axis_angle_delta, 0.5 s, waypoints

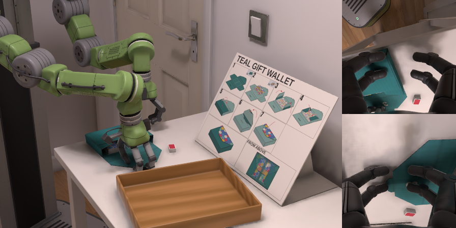R 584 -69 2, -1 13 -99, -94 34 5, 30, tips 18 -23 131, 18 23 131, -18 22 131, -18 -28 132. L 446 116 28, 0 -2 -100, 63 78 -1, 44, tips 18 30 131, 18 -31 131, -18 -30 130, -18 30 131. Base. Camera 1469 -1051 747, -56 72 -41, 79 61 -1

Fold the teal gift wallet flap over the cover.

right position: -0.5 0.2 -0.2; rotation: 0.99 -0.05 -0.13 2.0; gripper: 3.0; thumb: 0.0 0.0 0.0; index: 0.0 0.0 0.0; middle: 0.0 0.0 0.0; ring: 0.0 2.0 -0.9
left position: -0.1 0.0 -0.8; rotation: 1.00 0.00 0.01 0.9; gripper: 4.4; thumb: 0.0 -0.1 -0.1; index: 0.0 0.1 0.2; middle: 0.0 -1.2 0.5; ring: 0.0 0.0 0.0
base: 0.0 0.0 0.0
